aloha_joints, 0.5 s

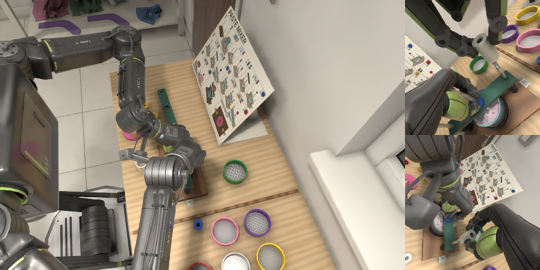R joints 87 53 -80 123 81 -60 19, 419 -95 207, 2 3 -100, 59 81 4, 15, tips 15 32 124, 24 62 125, 6 61 125, -10 43 56, -22 41 51. L joints 76 22 -89 120 37 -90 86, 422 -10 111, 4 -2 -100, -98 18 -5, 3, tips 16 -38 124, 23 -55 125, 6 -56 124, -10 -41 64, -21 -39 58. Torso joints 389. Base. Camera 366 -435 916, 15 51 -85, 97 -26 2
[1.320, 0.386, -1.557, 2.089, 0.640, -1.562, 1.508, 0.03, 0.016, -0.038, 0.124, 0.023, -0.055, 0.125, 0.006, -0.056, 0.124, -0.010, -0.041, 0.064, -0.021, -0.039, 0.058, 1.514, 0.917, -1.393, 2.142, 1.406, -1.050, 0.328, 0.15, 0.015, 0.032, 0.124, 0.024, 0.062, 0.125, 0.006, 0.061, 0.125, -0.010, 0.043, 0.056, -0.022, 0.041, 0.051, 0.389, 0.000, 0.000, 0.000]

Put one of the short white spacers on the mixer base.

[1.451, 0.377, -1.438, 2.121, 0.833, -1.660, 1.476, 0.15, 0.015, -0.030, 0.124, 0.024, -0.064, 0.125, 0.006, -0.063, 0.125, -0.010, -0.041, 0.066, -0.021, -0.039, 0.060, 1.522, 0.918, -1.388, 2.145, 1.414, -1.057, 0.331, 0.01, 0.015, 0.039, 0.122, 0.024, 0.060, 0.125, 0.006, 0.057, 0.123, -0.010, 0.043, 0.056, -0.022, 0.041, 0.051, 0.386, 0.000, 0.000, 0.000]
